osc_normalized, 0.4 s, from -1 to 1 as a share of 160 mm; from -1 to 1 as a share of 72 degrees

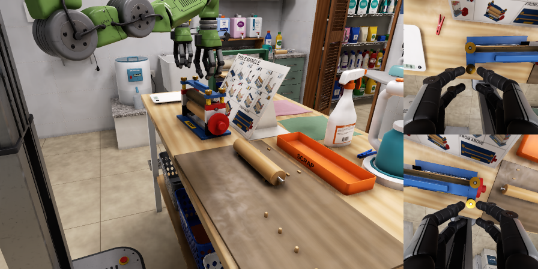R 529 13 247, 0 0 -100, 24 -97 0, 19, tips 18 -18 147, 18 17 146, -18 17 146, -18 -17 147. L 519 262 246, 0 0 -100, 0 -100 0, 20, tips 18 18 147, 18 -18 146, -18 -18 146, -18 18 146. Base. Camera 140 -877 443, 34 85 -40, 92 -38 -1

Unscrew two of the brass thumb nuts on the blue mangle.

[0.000, 0.011, -0.001, 0.000, -0.002, 0.000, 0.69, 0.000, 0.000, 0.000, 0.000, 0.000, 0.000, 0.000, 0.000, 0.000, 0.000, 0.000, 0.000, 0.000, 0.012, -0.003, 0.000, 0.000, 0.000, 0.68, 0.000, 0.000, 0.000, 0.000, 0.000, 0.000, 0.000, 0.000, 0.000, 0.000, 0.000, 0.000, -0.004, 0.003, 0.000]
